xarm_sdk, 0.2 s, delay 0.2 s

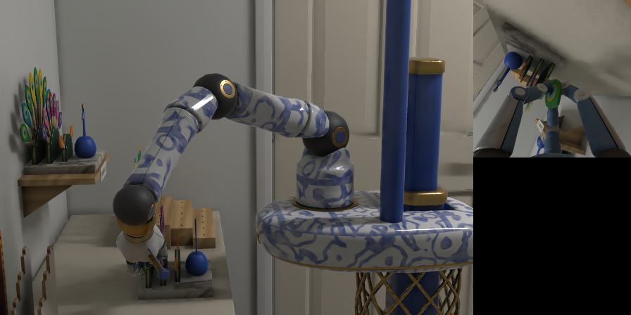R 484 222 887, 0 -72 -69, 100 1 -1, 0, tips 0 -8 146, 5 4 145, -5 4 146. Base. Camera 386 1615 1394, -7 -98 -20, -100 7 -1
arm.set_servo_cartesian([484.2, 222.3, 887.0, -179.0, 46.2, 91.1])
arm.set_gripper_position(0)
arm.move_thumb(0.0, -7.9, 146.0)
arm.move_index(4.8, 4.4, 145.4)
arm.move_middle(-4.6, 4.3, 145.7)
base.move(0.0, 0.0, 0.0)

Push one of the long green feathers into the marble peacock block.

arm.set_servo_cartesian([487.0, 223.8, 887.6, -178.9, 46.3, 91.1])
arm.move_thumb(0.0, -9.5, 146.3)
arm.move_index(6.2, 5.1, 145.7)
arm.move_middle(-5.9, 5.0, 146.0)
base.move(0.0, -0.1, 0.0)
